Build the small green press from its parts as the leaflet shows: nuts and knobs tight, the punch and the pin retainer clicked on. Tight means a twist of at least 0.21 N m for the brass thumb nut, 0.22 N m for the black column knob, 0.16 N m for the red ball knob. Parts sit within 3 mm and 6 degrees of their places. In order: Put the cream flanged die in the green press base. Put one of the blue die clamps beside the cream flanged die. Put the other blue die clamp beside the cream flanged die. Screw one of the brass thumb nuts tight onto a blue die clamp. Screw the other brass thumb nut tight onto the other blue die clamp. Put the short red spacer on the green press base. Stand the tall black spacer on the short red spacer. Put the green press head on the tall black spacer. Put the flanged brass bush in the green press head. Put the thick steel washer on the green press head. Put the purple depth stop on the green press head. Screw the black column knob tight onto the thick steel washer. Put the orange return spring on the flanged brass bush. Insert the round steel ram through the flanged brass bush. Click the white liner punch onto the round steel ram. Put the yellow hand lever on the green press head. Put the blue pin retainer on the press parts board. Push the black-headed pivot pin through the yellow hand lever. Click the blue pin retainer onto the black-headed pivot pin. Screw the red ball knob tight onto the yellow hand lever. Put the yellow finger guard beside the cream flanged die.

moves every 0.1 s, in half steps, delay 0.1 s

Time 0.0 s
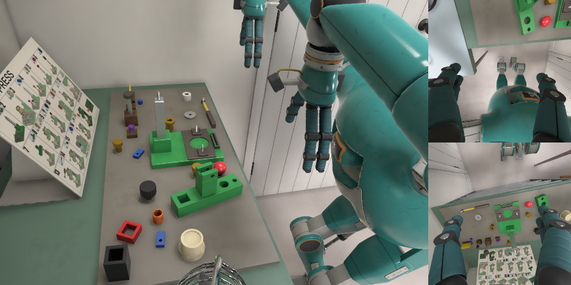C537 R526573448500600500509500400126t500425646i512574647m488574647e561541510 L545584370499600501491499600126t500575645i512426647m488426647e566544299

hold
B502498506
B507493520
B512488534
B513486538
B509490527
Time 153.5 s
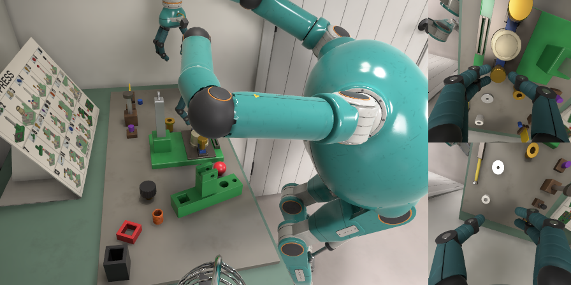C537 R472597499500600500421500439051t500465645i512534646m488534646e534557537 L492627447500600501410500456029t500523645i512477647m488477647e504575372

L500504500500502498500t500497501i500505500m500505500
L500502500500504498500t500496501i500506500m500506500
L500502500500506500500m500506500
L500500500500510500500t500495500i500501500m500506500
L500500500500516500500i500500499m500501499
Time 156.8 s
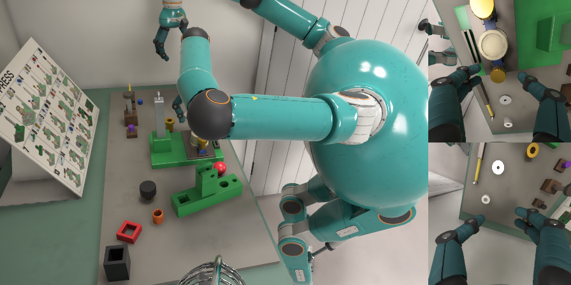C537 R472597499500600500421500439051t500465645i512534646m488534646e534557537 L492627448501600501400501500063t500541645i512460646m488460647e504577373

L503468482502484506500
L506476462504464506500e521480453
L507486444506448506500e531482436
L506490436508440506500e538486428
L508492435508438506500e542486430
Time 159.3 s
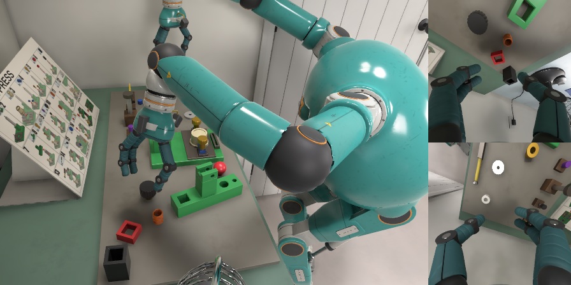C537 R472597499500600500421500439051t500465645i512534646m488534646e534557537 L468612367481591464586497449063t500541645i512460646m488460647e533569335

L463552454494460506500
L476570471496476504500
L489564489498490502500
L498546500500498502500
L502530502
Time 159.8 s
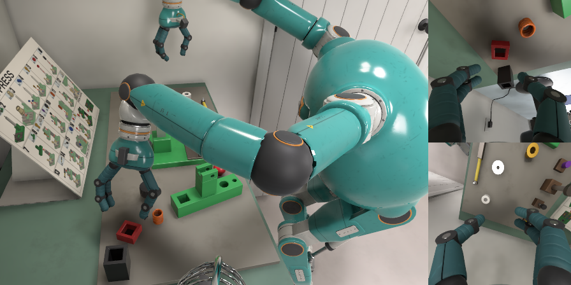C537 R472597499500600500421500439051t500465645i512534646m488534646e534557537 L462625358489590457596500473063t500541645i512460646m488460647e529573337

L502516500
hold
hold
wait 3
L498514502t500499500i500501500m500501500
L496528506498500500500t500492499i500506500m500506499
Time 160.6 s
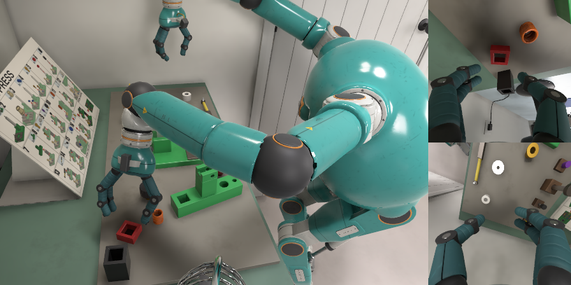C537 R472597499500600500421500439051t500465645i512534646m488534646e534557537 L462628358488590457596500473063t500541645i512460646m488460647e529574337

L496540506496500498500t500497500i500503500m500503500
L498542504t500493500i500506500m500506500
L500540502t500484497i500513498m500513498
L500534502t500497500i500503500m500503500
L500524500t500504500i500498500m500498500e498500502
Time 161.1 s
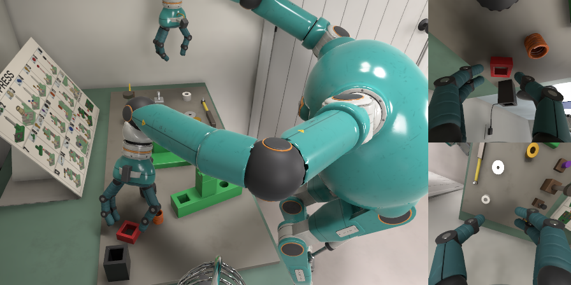C537 R472597499500600500421500439051t500465645i512534646m488534646e534557537 L461638359488589456596499473047t500532645i512467646m488467646e527577338

L498516500t500510502i500494501m500494501
Lt500506501
hold
Li500496501
Li500495501
hold
Li500494502
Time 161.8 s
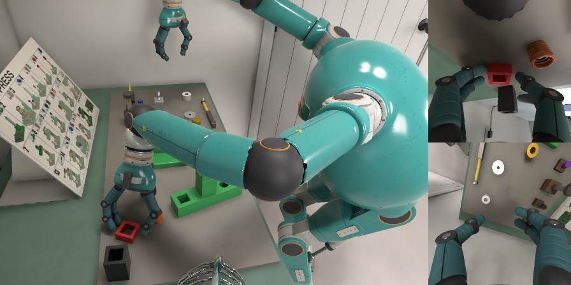C537 R472597499500600500421500439051t500465645i512534646m488534646e534557537 L461641359488589456596500473052t500536646i512468646m488465647e526578338

Li500493502
hold
Lt500496500i500500501m500504500
L498506500500498500500t500496499i500502500m500503500
L496506498500496498500t500488498i500509499m500509499
L496506498t500479494i500516496m500516496
Lt500479494i500517496m500517496
Lt500505502i500498501m500497501
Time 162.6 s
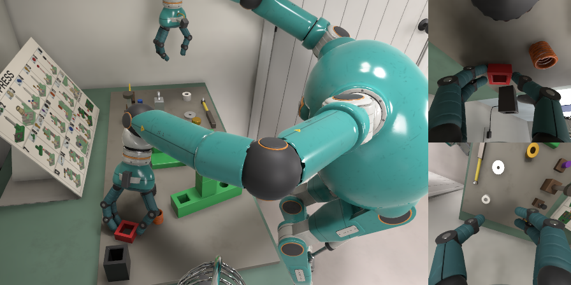C537 R472597499500600500421500439051t500465645i512534646m488534646e534557537 L460641359489589456597500475036t500526644i512472646m488473646e526578339

Lt500508502m500496501
Lt500502501i500499501m500500501
Lt500491498i500506500m500507499
Lt500482495i500511498m500513497
Lt500483495i500513498m500513497
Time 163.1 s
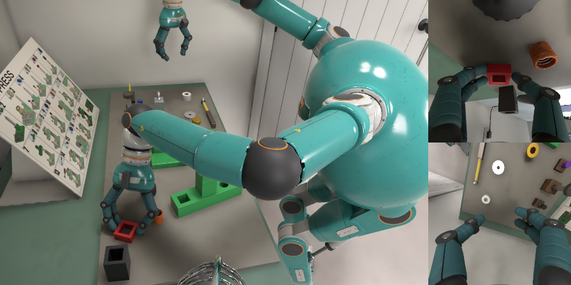C537 R472597499500600500421500439051t500465645i512534646m488534646e534557537 L460641359489589456597500475039t500528645i512471646m488472646e526578339

Lt500485495i500514497m500514496
hold
Li500514497
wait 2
L504486500
L504466508500504498500
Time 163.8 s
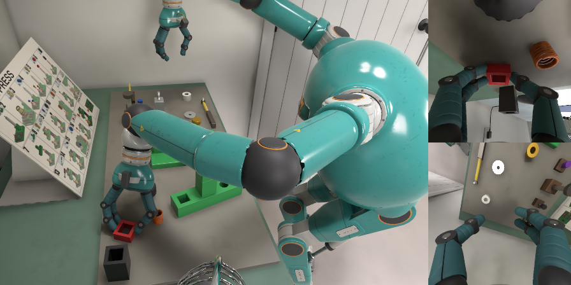C537 R472597499500600500421500439051t500465645i512534646m488534646e534557537 L460641359489589456597500475034t500525644i512472646m488473646e526578339

L506442538500518498500
L512432569500530498500
L515424589500538500500
L515422595500542500500
L515420597500542498500e480472529
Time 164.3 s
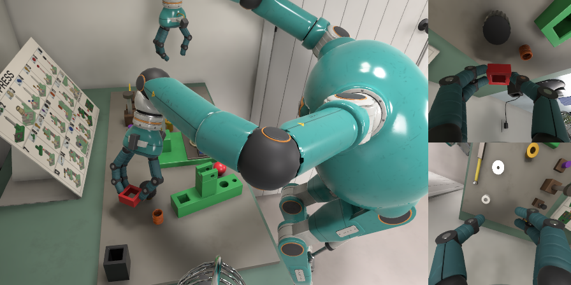C537 R472597499500600500421500439051t500465645i512534646m488534646e534557537 L463624375479589460588499453034t500525644i512473646m488473646e525574341

L515420597500542498500
L515422597500542498500
L515424597502542500500
L513420597502542500500e480460545
L513420595500542498500e485448551
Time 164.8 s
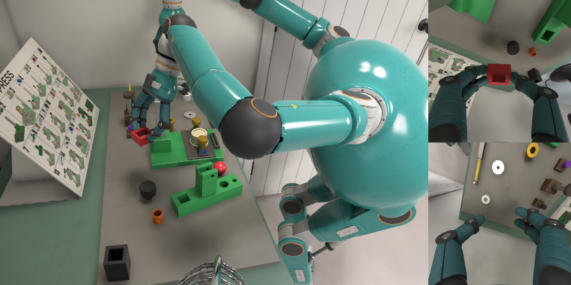C537 R472597499500600500421500439051t500465645i512534646m488534646e534557537 L466603401466590471563499422034t500525644i512473646m488473646e518567350

L515420595500542498500e489444553
L515424595502542500500e495442552
L513440591502540500500e499448550
L512462581502536500500e494468544
L509500550502522500500
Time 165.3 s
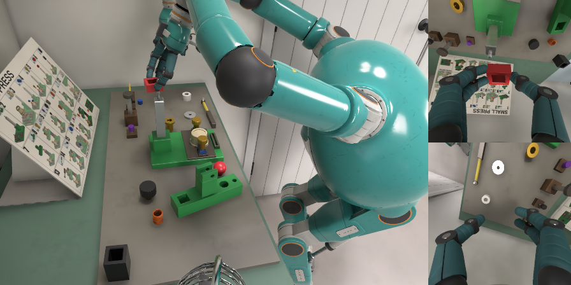C537 R472598499500600500421500439051t500465645i512534646m488534646e534557537 L470584427459590486530498405034t500525644i512473646m488473646e516553364

L503532516
L500538500
L500524498500500500500
L500510500
hold
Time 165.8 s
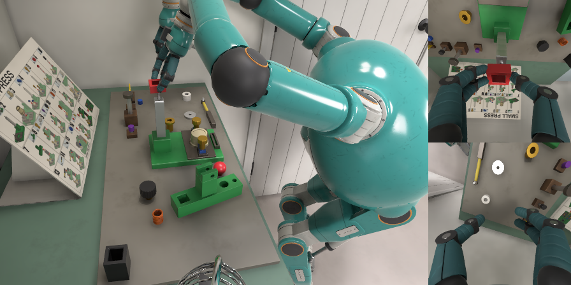C537 R472597499500600500421500439051t500465645i512534646m488534646e534557537 L471590431458590489523499403034t500525644i512473646m488473646e514554366

hold
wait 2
L502500500498498500500
L502502498496494502500
L502504498496494502500
L502506498
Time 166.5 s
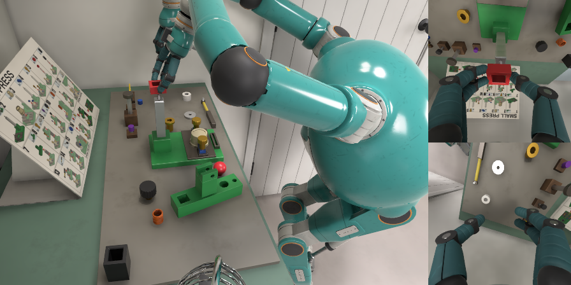C537 R472597499500600500421500439051t500465645i512534646m488534646e534557537 L471590431457589486526498403034t500525644i512473646m488473646e514554367

L502510498
L500512500
L500512500
L500512500
L500512500
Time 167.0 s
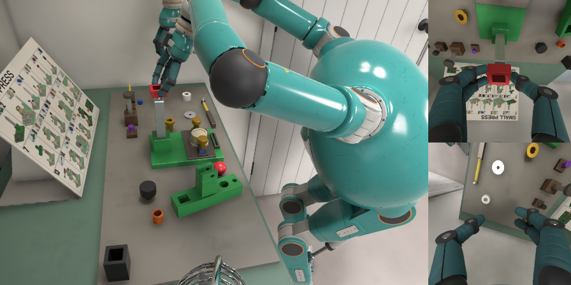C537 R472597499500600500421500439051t500465645i512534646m488534646e534557537 L471593430457589486526497404034t500525644i512473646m488473646e513555367

L500510500
L500510500
L500512500
L500512500
L500508500
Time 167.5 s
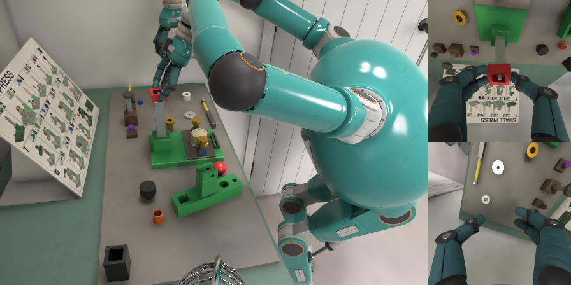C537 R472597499500600500421500439051t500465645i512534646m488534646e534557537 L471596430457589486526497404034t500525644i512473646m488473646e513556366

L500506500
L500506500
L500508500
L500510500
L500512500
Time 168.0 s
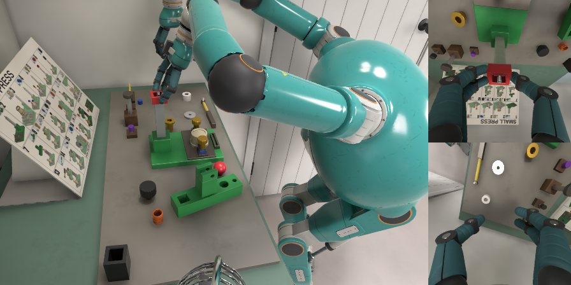C537 R472597499500600500421500439051t500465645i512534646m488534646e534557537 L471597430457589486526497404034t500525644i512473646m488474646e513557366

L498500500
hold
hold
hold
hold
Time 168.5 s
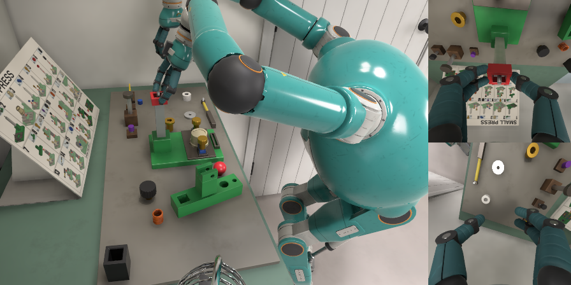C537 R472597499500600500421500439051t500465645i512534646m488534646e534557537 L471598430457589486526497404034t500526645i512474646m488474646e513557366

hold
L500492500
L500486500
hold
hold
hold
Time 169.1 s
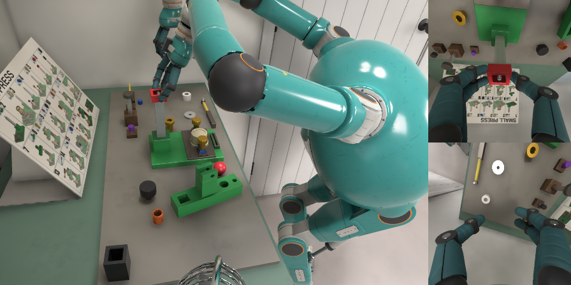C537 R472597499500600500421500439051t500465645i512534646m488534646e534557537 L471596430457589486526497404034t500526645i512474646m488474646e513556366

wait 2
L500500500500504500500
L502500500502508498500
L502500498504510498500
L500502498502506498500
hold
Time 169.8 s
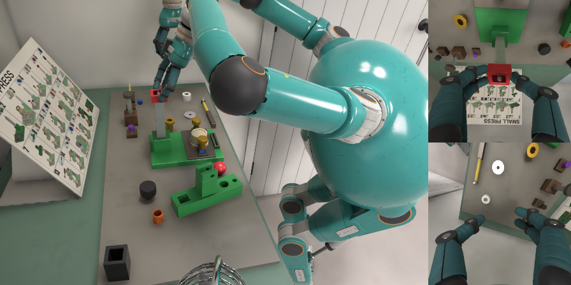C537 R472597499500600500421500439051t500465645i512534646m488534646e534557537 L471596430458590489521498402034t500526645i512474646m488474646e513557364

L500504502
L500506500
L500506500
L500508500
L500510500
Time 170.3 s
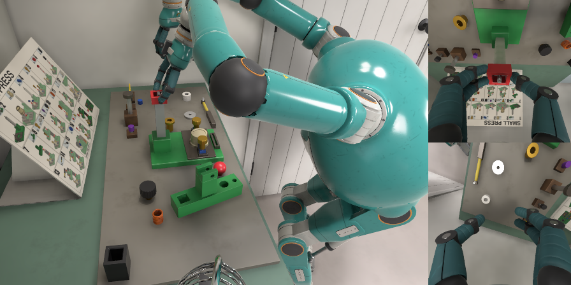C537 R472597499500600500421500439051t500465645i512534646m488534646e534557537 L471597430458590489521498402034t500526645i512474646m488474646e513557364

L500508500
hold
hold
hold
L502518500
L502536500
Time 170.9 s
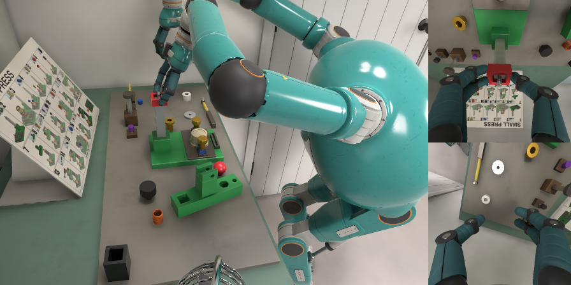C537 R472597499500600500421500439051t500465645i512534646m488534646e534557537 L471599430458590489521498402034t500526645i512474646m488474646e513558364

L500548500i500513496m500512497
L500554500
L502556500
L502556500502500500500e498516492
L500554500
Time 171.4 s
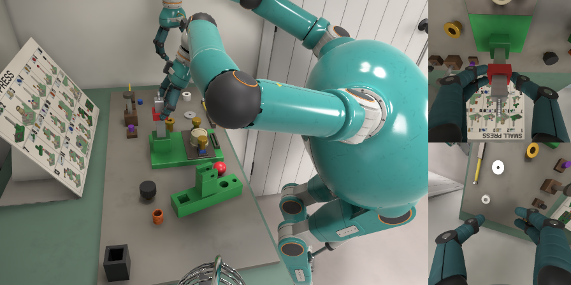C537 R472597499500600500421500439051t500465645i512534646m488534646e534557537 L471611430458590489521498402034t500526645i512474646m488474646e512563363

L500548500
L502538500
L502526500
L500518500
L500512500
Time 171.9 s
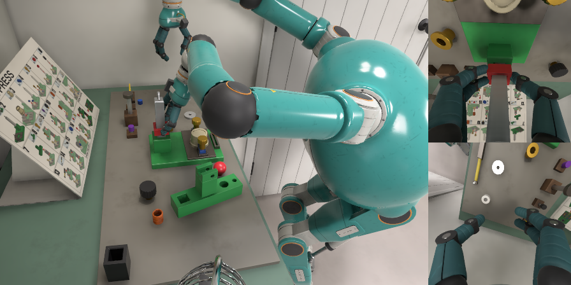C537 R472597499500600500421500439051t500465645i512534646m488534646e534557537 L471622430458590490521499402034t500526645i512474646m488474646e511567362

L500508500
L502506500
L502506500
hold
L500504500
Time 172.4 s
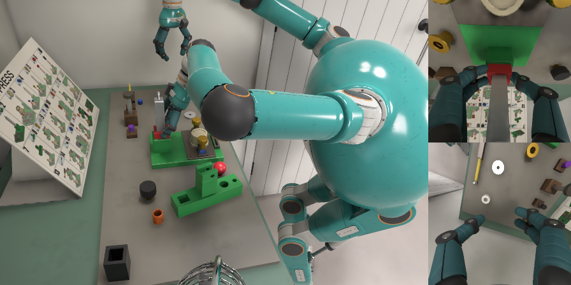C537 R472597499500600500421500439051t500465645i512534646m488534646e534557537 L471625430458590490521499402034t500526645i512474646m488474646e510568362

hold
hold
L500500500500500500500
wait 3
Lt500490498i500508498m500507499
L500502500t500498500i500501500m500501500
Lt500501500i500499500m500499500
Lt500502500i500498500m500497500
L500504500t500503500i500497500m500496500
Lt500507500i500494500m500494500
